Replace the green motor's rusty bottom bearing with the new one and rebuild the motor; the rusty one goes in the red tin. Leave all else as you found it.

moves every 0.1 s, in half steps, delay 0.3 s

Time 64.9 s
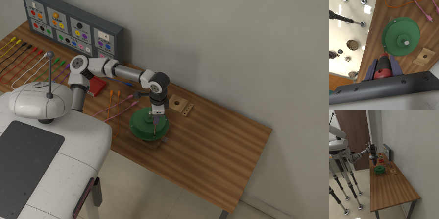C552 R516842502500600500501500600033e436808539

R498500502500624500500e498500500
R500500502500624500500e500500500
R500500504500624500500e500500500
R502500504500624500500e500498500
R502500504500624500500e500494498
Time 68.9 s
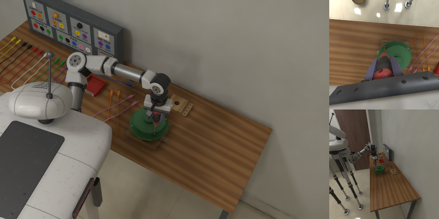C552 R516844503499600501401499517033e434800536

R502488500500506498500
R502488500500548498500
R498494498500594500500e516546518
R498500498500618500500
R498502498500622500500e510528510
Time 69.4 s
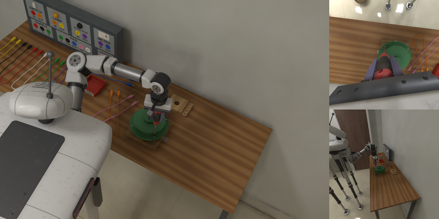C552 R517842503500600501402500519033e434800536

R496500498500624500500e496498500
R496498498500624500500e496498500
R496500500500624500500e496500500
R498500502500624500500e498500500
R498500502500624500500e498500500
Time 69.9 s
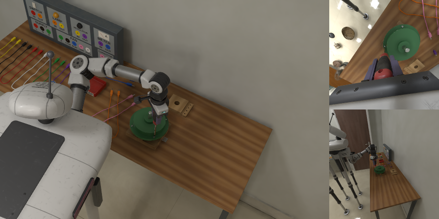C552 R516842502501600500468500595033e437807539

R498498502500624500500e496494498
R498500502500624500500e498500500
R498500502500624500500e498500500
R498500502500624500500e500504502
R500498504500624500500e500504502
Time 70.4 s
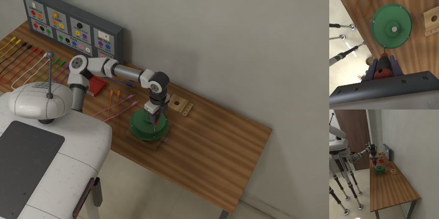C552 R515842503500600500571500571033e436807539

R500500504500624500500e498494498
R502500504500624500500e500500500
R502500502500624500500e502500500
R504500502500624500500e502498500
R504500502500624500500e502504502
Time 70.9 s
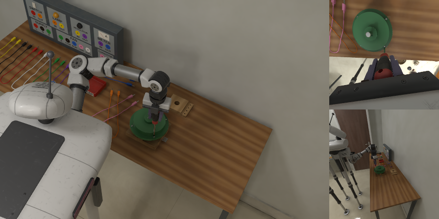C552 R515842504500600500595500468033e436807539

R502500500500622498500e500496498
R502502500500604498500e502502500
R502504500502582500500
R502510500502548500500
R500516500500512500500
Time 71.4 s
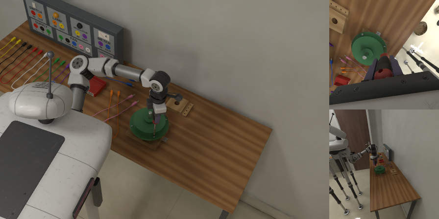C552 R516842504500600500515500401033e436808539

R498510500500472500500
R498508500500440500500
R498508500500408500500
R498506500500386500500e482466488
R498506500498376500500
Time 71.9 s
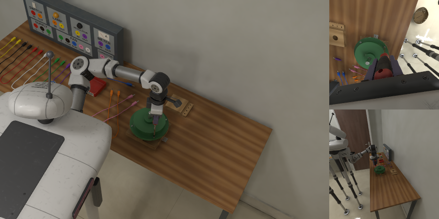C552 R516844504500600500500500400033e437810540

R498506500498374500500e484466486
R498506498498374500500e490480492
R498506496500374502500e500500500
R498506496498374500500e498498498
R500506496498374500500e498500500
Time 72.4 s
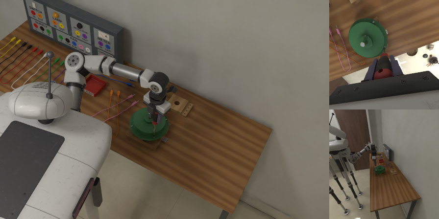C552 R515844504500600500585500447033e432800536

R500506496498372500500e502506504
R502506496498372500500e502506504
R502506496498374500500e500504502
R502506496498374498500e500504500
R504506496498374498500e500500500
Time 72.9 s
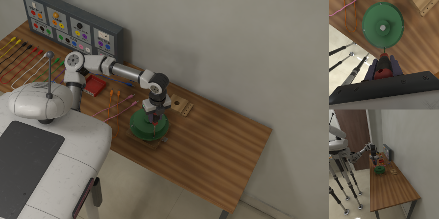C552 R515844503500600501585500552033e432799536

R504506498498374498500e502504502
R506506498498374498500e506512506
R506506500498374498500e500502500
R506506500498374498500e500502500
R504506502500372498500e500508504
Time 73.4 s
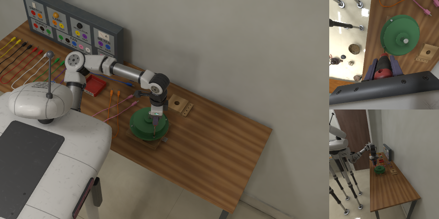C552 R515844503500600501491499600033e433799536

R504504502500372498500e500506504
R504504502500382498500e496496498
R502504502500422498500
hold
hold
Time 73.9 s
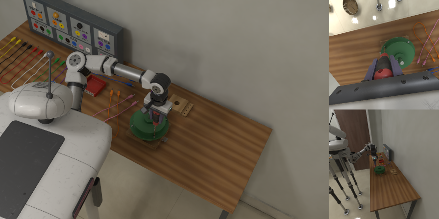C552 R516844503499600501407499537033e434799536

hold
R502496500
R502490500500506498500
R502490500500548498500
R500494498500594500500
R498500498500618500500
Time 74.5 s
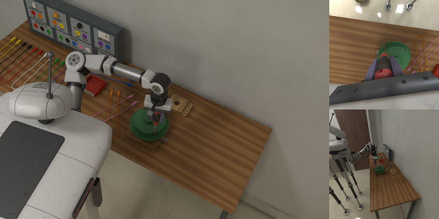C552 R516843503500600500401499515033e433798535

R496500498500622500500e514542516
R496500498500624500500e508526510
R496500498500624500500e500504502
R498500500500624500500e500506502
R496500502500624500500e498502500
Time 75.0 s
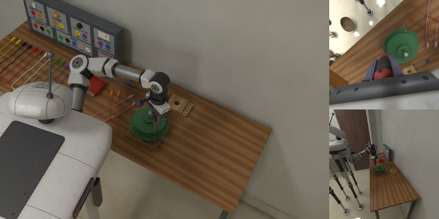C552 R516842503501600500448500585033e436806538

R498500502500624500500e494494498
R498498502500624500500e496498500
R498498502500624500500e498498500
R498500502500624500500e494494498
R498500502500624500500e498500500
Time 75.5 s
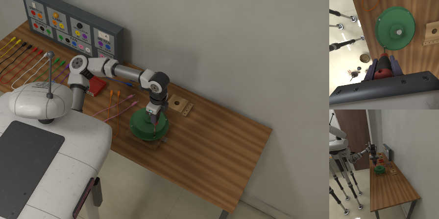C552 R515842503500600500554500584033e436807539

R500500502500624500500e498500500
R502500504500624500500e502506502
R502500504500624500500e500500500
R502500502500624500500e498492498
R502500502500624500500e502498500
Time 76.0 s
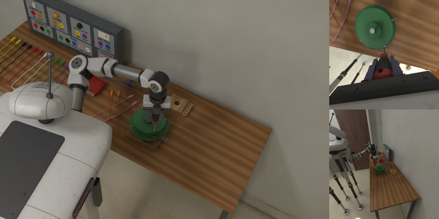C552 R515842503500600500599500489033e436807539

R502500502500624500500e502500500
R504500502500622500500e508512504
R502500500500604498500
R502504498500582498500
R500512500502546500500e504514504
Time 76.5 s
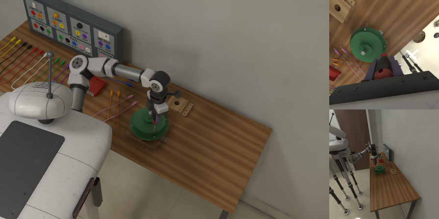C552 R516842504499600500535500406033e436807539

R500516500502512500500e494492498
R500510500500474500500e488478494
R500508502500440500500
R498508502500408502500
R498508500500386500500
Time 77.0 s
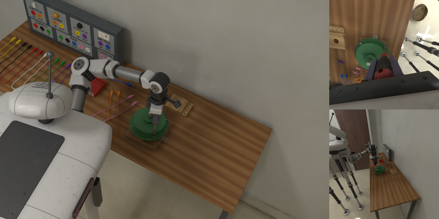C552 R516844504500600500489500401033e437811540

R496508498500376500500
R496508498498374500500e486476490
R498508498498372500500e494492496
R498508498498372502500e498496498
R500506496498374500500e500504502
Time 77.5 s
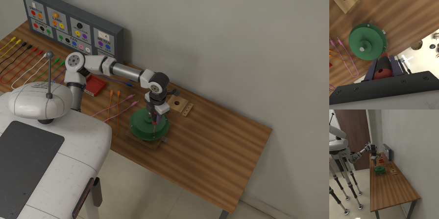C552 R515844504500600501571500429033e433801536

R500506496498374500500e498500500
R500506496498374500500e500500500
R502506496498372500500e500508504
R502506496498372500500e502508504
R502506496498374500500e500504502
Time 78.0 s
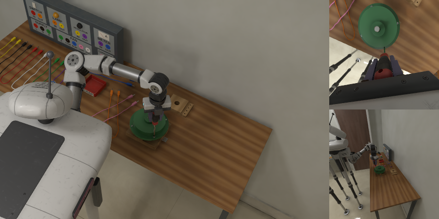C552 R515844503500600501595500532033e432799536

R504506498498374498500e502510504
R504506498498374498500e504514506
R504506498498374498500e500502502
R504506500498372498500e500504502
R504506500498372498500e500506502
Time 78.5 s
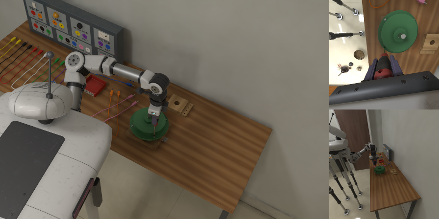C552 R515844503500600501513499599033e433799536

R506506502498374498500e500502500
R504506502500374498500e498498500
R504506502500380498500e500512506
R504506502500422498500
R502506502498468498500
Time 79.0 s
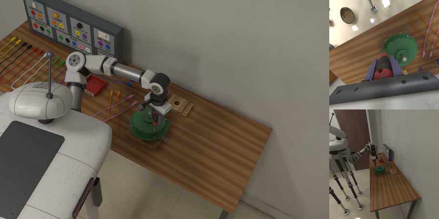C552 R516844503499600500417499556033e434799536

hold
R502506500500498498500
R502504500
R502498500
R502490500500506498500
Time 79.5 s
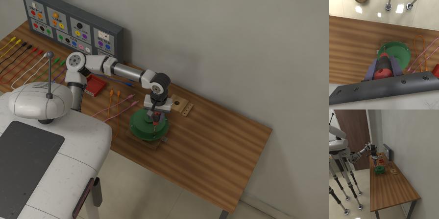C552 R516844503500600500401500514033e434800536

R502488500500548498500e510524510
R500494498500594498500e516550520
R498500498498618500500
R496500498500622500500e508524508
R496500498500624500500e496494498
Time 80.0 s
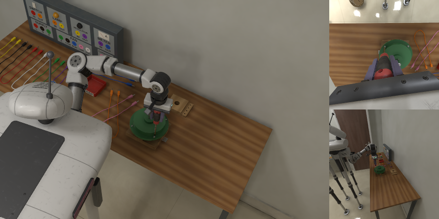C552 R517842503500600501407500536033e435801536

R496500498502624500500e496498500
R496500500500624500500e496498500
R498500502500624500500e498500500
R498500502500624500500e498500500
R498500502500624500500e496496498
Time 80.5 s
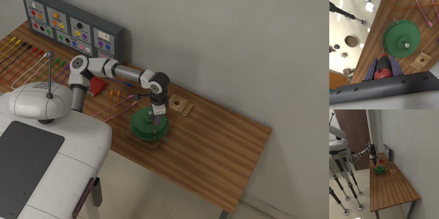C552 R516842502500600500490500600033e437807539

R498500502500624500500e498500500
R498498504500624500500e498500500
R498500502500624500500e496494498
R500500504500624500500e500500500
R500500502500624500500e500500500
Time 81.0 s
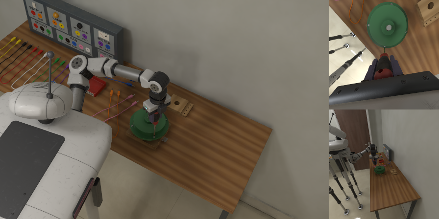C552 R515842503500600500585500553033e436807539

R502500502500624500500e504504502
R502500502500624500500e502500500
R502498502500624500500e500494498
R502500502500624500500e504506502
R504500502500622500500e504500500
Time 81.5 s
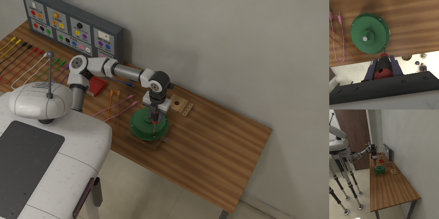C552 R515842504500600500585500448033e436807539

R504502500500604500500e504504502
R502504500500580498500
R500510500500548498500
R500516500500514500500
R500510500502474500500
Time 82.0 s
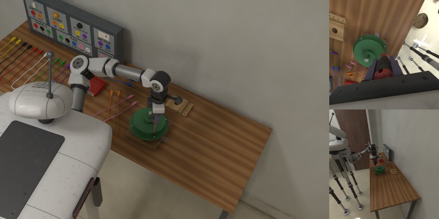C552 R516842504499600500501500400033e437807539

R498508500502440500500
R498508502500408500500
R498508502498386502500
R498508500500376502500e482460484
R496508498500372502500e484466486
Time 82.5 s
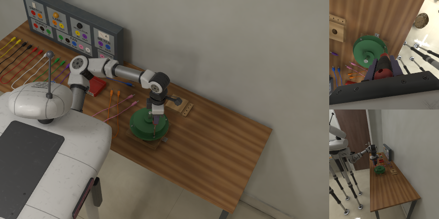C552 R516844504500600500514500401033e436808539

R496508498500372500500e490482492
R498508496498374500500e496494498
R500506496498374502500e496498500
R500506496498374500500e500502500
R500506496498372500500e502510504
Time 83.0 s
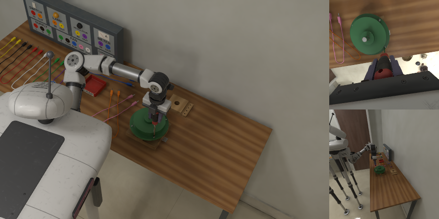C552 R515843504500600501594500467033e432799536

R500506496498372500500e502508504
R502506496498374500500e502504502
R504506496498374500500e502504502
R504506496498374498500e500500500
R504506498498374498500e500504502
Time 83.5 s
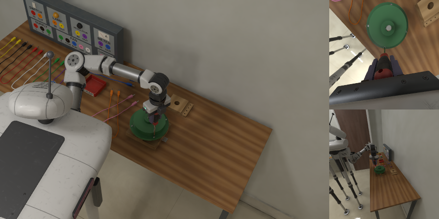C552 R515843503500600501572499570033e433799536

R504506498498374498500e502512506
R506506500498372498500e500502502
R506506500498372498500e500502502
R504506502498374498500e500510504
R504506502500374498500e500506502
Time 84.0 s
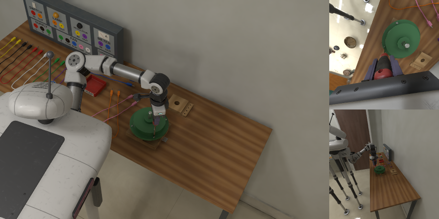C552 R516843503500600501470499595033e433799536

R504506502500380498500e496496498
R504506502500422498500
R502506502500468498500
hold
hold
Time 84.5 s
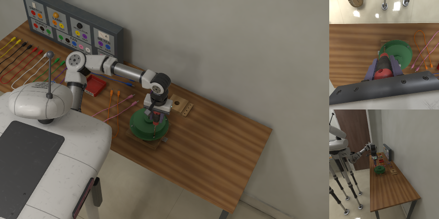C552 R516843503499600501402499520033e434799535

R502498500
R502490500500506498500
R502490500500548498500
R500494498500594498500
R498500498500618500500
R496500498500622500500e514540514
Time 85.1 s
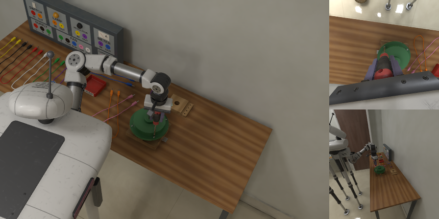C552 R516843503500600501401500516033e434798535

R496500498500624500500e512526508
R496500498500624500500e500504502
R498500500500624500500e500504502
R496500502500624500500e498502500
R498500502500624500500e496494498
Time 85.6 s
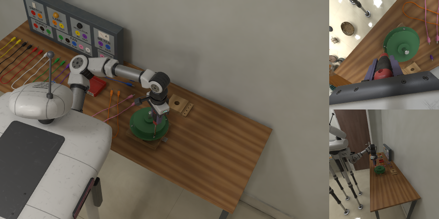C552 R516842503501600500458500591033e437807539

R498498502500624500500e498500500
R498498502500624500500e498500500
R498500504500624500500e496496498
R498500504500624500500e498500500
R500500502500624500500e498498500
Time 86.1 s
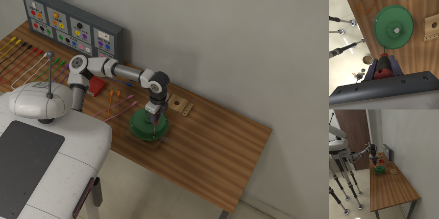C552 R515842503500600500563500578033e436807539

R502500502500624500500e502504502
R502498502500624500500e502500500
R502500502500624500500e498494498
R502500502500624500500e500498500
R502500502500624500500e500498500
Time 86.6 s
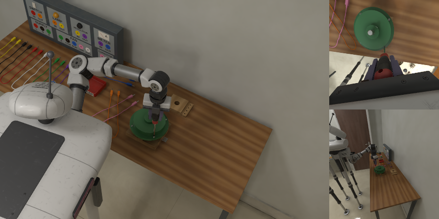C552 R515842504500600500598500479033e436807539

R504500502500622500500e508512504
R502502500500604498500
R502504500500582498500e508520506
R500510500500548500500e496498500
R500514498502512500500e490484496
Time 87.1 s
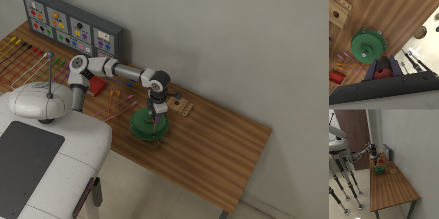C552 R516842504499600500525500403033e437808539

R500512500502472500500e490476492
R500508502500440500500e486470490
R498508502500410500500e486476492
R496508500500388500500e484472490
R496506500500378500500e482466486
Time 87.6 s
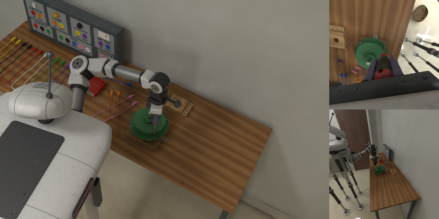C552 R516843504500600501494501400033e436807539

R498506500498376502500e490480492
R498506498498376502500e498492496
R498506498500384502500e500496498
R498506498500424502500
hold
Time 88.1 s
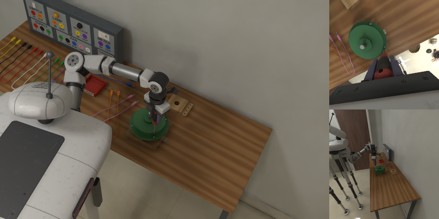C552 R515843504501600500577500436033e432800536

hold
R498506500498498500500
hold
hold
R500498500
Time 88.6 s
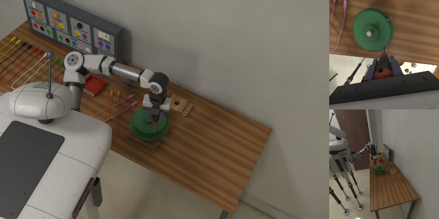C552 R515843504500600501599500486033e432798535

R500490500498506502500
R500490500500548502500
R500494502500592502500
R502498502500616500500
R504500502500620500500e514528510
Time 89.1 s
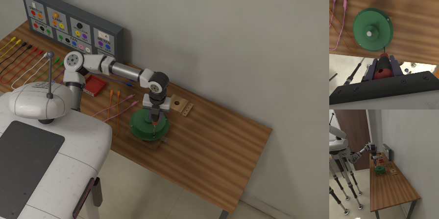C552 R515843504500600500599500484033e432799536

R504500500500622500500e510516506
R502500500500618500500e504500500
R502502500500602500500e502504502
R502504502500580500500
R502510500500546500500
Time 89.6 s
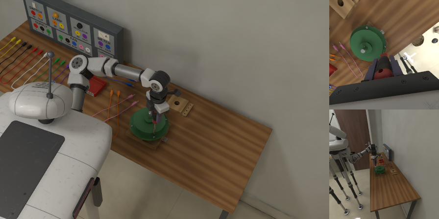C552 R516842504500600500544500410033e436807539

R500516500500512500500
R498512500502474500500
R498508502502440500500
R498508502500412500500
R498508502500392502500
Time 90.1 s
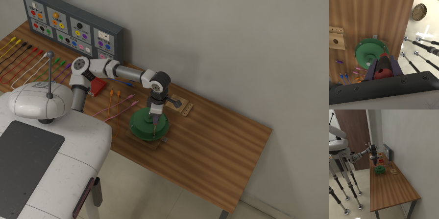C552 R516843504500600500488499401033e438810540

R498508500500384502500e484464486
R496508500500382502500
R496508498500382502500e490482492
R498508498500382502500e494490496
R498508496498382502500e502504502
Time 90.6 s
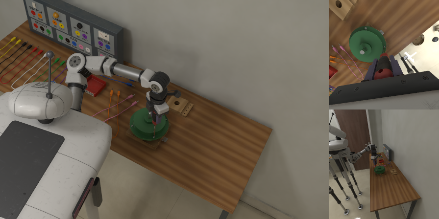C552 R516843504500600500559500420033e434802537

R498508496498382502500e500502502
R498508496498382500500e502508504
R500508496498382500500e500504502
R500508496496382500500e500506502
R502506496496382500500e502504502
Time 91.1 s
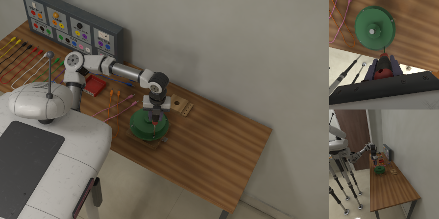C552 R515843504500600501599499510033e432799536

R502506496496382500500e502500500
R504506496498382500500e504506502
R504506496498382500500e502502500
R504506498498382500500e502504502
R504506500498382498500e502512506
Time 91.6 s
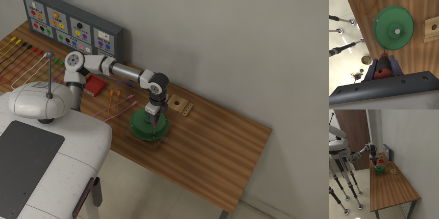C552 R515843503500600501542499591033e433799536

R504506500498382498500e502512506
R504506500498382498500e500508504
R504506502498382498500e496496498
R504506502498382498500e496498498
R504506502500382498500e498504502
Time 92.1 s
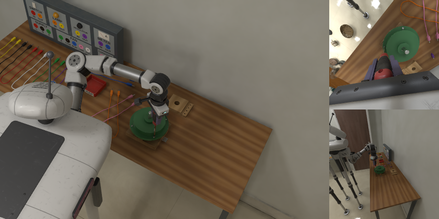C552 R516843503500600501443499582033e434800536

R504506502500382498500e498500500
R502506504500382498500e498506504
R502506504500382498500e492494498
R500506504500390498500
R500506504500428498500
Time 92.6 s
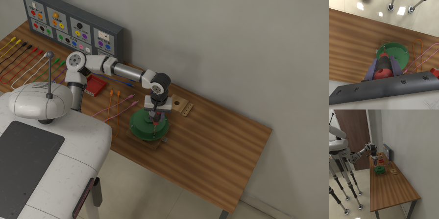C552 R516843503499600501400499494033e434799535

R500506502500470498500
R502506502500492500500
hold
R502502502
R500488500
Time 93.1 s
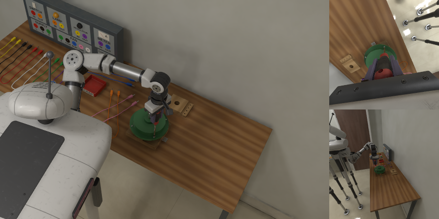C552 R516843504500600500429500429033e432795534

R500470502502502498500
R498454502502518498500
R494450502500536500500e504506504
R490464506500562500500
R486482508500586500500
